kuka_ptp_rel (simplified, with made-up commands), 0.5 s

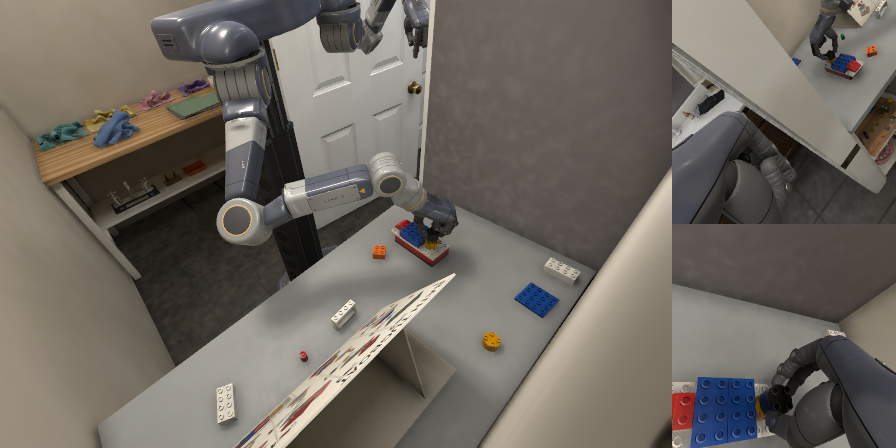R joints 56 50 -85 96 54 -61 -3, 503 -137 82, 0 2 -100, 78 63 1, 23, tips 15 28 124, 25 66 125, 6 66 125, -10 43 56, -22 42 51. L joints 100 77 -43 123 116 -100 -10, 282 301 349, 1 0 -100, -77 64 0, 0, tips 21 -44 80, 17 -48 125, 6 -43 75, -10 -41 66, -23 -38 59. Torso joints 656. Base. Camera 649 -700 651, -45 58 -67, 85 51 -13

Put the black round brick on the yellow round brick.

R: PTP_REL {A1 0.39, A2 -0.54, A3 -0.41, A4 -0.43, A5 -0.20, A6 0.54, A7 -0.65}
R: GRIP(8.1)
